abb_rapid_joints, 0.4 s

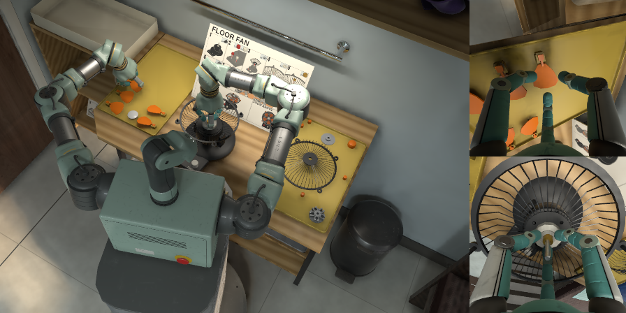R joints 99 15 -96 95 -114 103 -32, 484 -13 909, 0 0 -100, -18 -98 0, 25, tips 0 -21 146, 18 11 146, -18 10 146. L joints 80 44 -83 69 -122 78 6, 673 330 829, 35 -11 -93, 94 6 35, 41, tips 0 28 147, 25 -14 146, -24 -14 146. Torso joints 288. Base. Camera -461 -213 2167, 54 6 -84, 18 -98 5
T_ROB_R: MoveAbsJ [99.1,14.8,-96.4,94.7,-113.7,102.8,-32.4], vmax, fine, tool0;
T_ROB_R: g_MoveTo 25.3;
T_ROB_R: Set_thumb [0.0,-20.7,146.3];
T_ROB_R: Set_index [18.2,10.5,146.1];
T_ROB_R: Set_middle [-17.7,9.6,146.3];
T_ROB_L: MoveAbsJ [80.0,43.7,-82.6,69.5,-122.4,78.3,6.1], vmax, fine, tool0;
T_ROB_L: g_MoveTo 40.5;
T_ROB_L: Set_thumb [0.0,28.4,146.7];
T_ROB_L: Set_index [24.6,-14.1,146.5];
T_ROB_L: Set_middle [-24.3,-14.1,146.3];
Set_torso [288.0];
Set_base [0.0,0.0,0.0];

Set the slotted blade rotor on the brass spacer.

T_ROB_R: MoveAbsJ [102.1,15.0,-95.5,94.3,-111.7,105.0,-34.0], vmax, fine, tool0;
T_ROB_R: g_MoveTo 28.4;
T_ROB_R: Set_thumb [0.0,-24.1,146.4];
T_ROB_R: Set_index [20.2,11.7,146.2];
T_ROB_R: Set_middle [-20.6,11.9,146.3];
T_ROB_L: MoveAbsJ [80.0,43.7,-82.6,69.6,-122.5,78.3,6.2], vmax, fine, tool0;
T_ROB_L: g_MoveTo 40.3;
T_ROB_L: Set_index [24.7,-14.4,146.4];
T_ROB_L: Set_middle [-24.4,-14.1,146.3];
